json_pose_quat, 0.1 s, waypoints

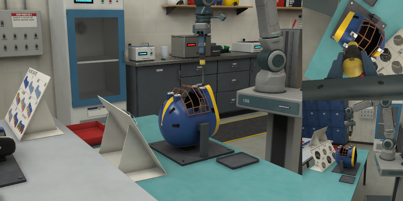R 458 -133 1213, -1 -1 -100, 91 40 -1, 31. Base. Camera 1719 821 1331, -68 -70 -22, -71 70 -1
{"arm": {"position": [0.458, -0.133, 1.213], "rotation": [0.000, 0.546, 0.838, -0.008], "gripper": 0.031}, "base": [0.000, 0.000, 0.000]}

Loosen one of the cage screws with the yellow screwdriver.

{"arm": {"position": [0.461, -0.132, 1.211], "rotation": [0.001, 0.327, 0.945, -0.006], "gripper": 0.021}, "base": [0.000, 0.000, 0.001]}
